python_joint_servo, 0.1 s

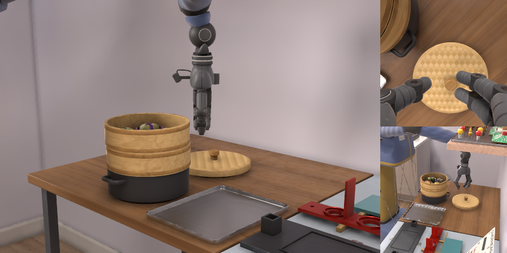R joints 110 32 -122 97 -68 15 102, 807 -208 140, -1 0 -100, 64 77 -1, 39, tips 0 -32 177, 15 30 178, -15 30 178. Torso joints 669. Base. Camera -120 -1376 471, 59 78 -22, 80 -60 -1
arm.servo_j([1.928, 0.566, -2.124, 1.701, -1.187, 0.253, 1.788])
arm.gripper.move(0.039)
arm.move_thumb(0.000, -0.032, 0.177)
arm.move_index(0.015, 0.030, 0.178)
arm.move_middle(-0.015, 0.030, 0.178)
torso.move(0.669)
base.move(0.000, 0.000, 0.000)

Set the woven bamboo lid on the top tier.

arm.servo_j([1.870, 0.543, -2.122, 1.614, -1.172, 0.230, 1.841])
arm.gripper.move(0.038)
